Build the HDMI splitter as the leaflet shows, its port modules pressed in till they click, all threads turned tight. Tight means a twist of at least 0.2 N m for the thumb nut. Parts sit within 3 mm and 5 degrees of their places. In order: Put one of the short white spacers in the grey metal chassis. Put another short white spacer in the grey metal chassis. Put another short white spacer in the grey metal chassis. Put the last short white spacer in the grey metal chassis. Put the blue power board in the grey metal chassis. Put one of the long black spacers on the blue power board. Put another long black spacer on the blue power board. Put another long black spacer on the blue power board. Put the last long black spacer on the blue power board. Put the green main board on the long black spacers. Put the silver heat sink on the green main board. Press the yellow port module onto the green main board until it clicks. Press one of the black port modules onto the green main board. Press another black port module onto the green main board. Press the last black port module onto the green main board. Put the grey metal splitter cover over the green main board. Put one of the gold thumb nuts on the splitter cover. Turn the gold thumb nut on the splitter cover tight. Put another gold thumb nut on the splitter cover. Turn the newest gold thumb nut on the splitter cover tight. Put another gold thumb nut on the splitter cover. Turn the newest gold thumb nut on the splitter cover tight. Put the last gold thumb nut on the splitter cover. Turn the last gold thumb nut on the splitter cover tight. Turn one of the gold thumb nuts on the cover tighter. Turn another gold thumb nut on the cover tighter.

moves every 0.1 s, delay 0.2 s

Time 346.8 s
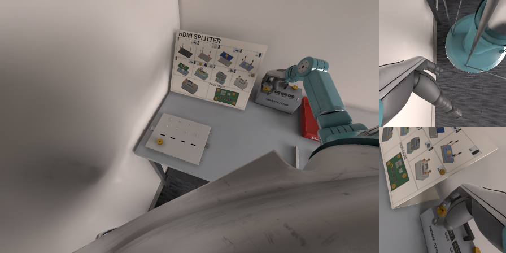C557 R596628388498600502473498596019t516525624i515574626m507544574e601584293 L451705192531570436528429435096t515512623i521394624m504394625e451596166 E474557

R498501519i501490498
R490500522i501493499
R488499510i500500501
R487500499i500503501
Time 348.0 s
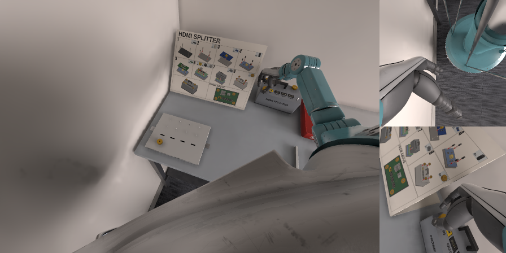C557 R591629391499600501473498596018t516523624i515569625m507544574e599584295 L450705192531570436528429435096t515512623i521394624m504394625e451596166 E474557

R516500503
R518500499
R517501495i499494499
R509501503i499491499
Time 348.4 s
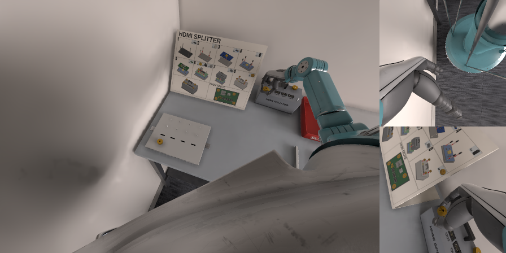C557 R596628387498600502473498596018t516525624i516574626m507544574e601584293 L451705192531570436528429435096t515512623i521394624m504394625e451596166 E474557

R498501519i500490499
R491500522i501493499
R488499510i501500500
R487499499i500502500
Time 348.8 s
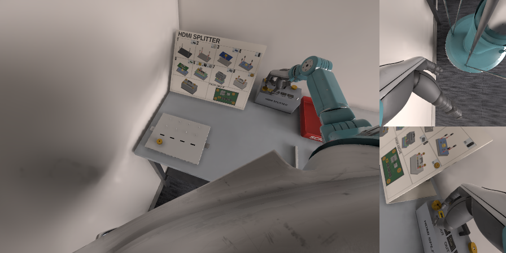C557 R599629389498600502473498596017t515525624i514570625m507544574e600582297 L450705193531570436528429435096t515512623i521394624m504394625e451596166 E474557

R485500497i500503500
R484500501i500502500
R485500505t504503500
R492500496t504505500
